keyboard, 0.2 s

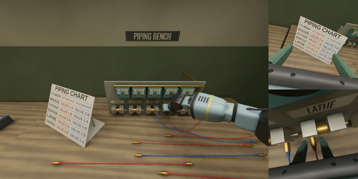R 245 486 500, 0 87 49, 100 1 -1, 34. L -516 152 190, 9 55 83, 99 0 -11, 110. Base. Camera 1404, 0 49 87, 100 0 0

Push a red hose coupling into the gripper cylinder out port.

R> r1 s1
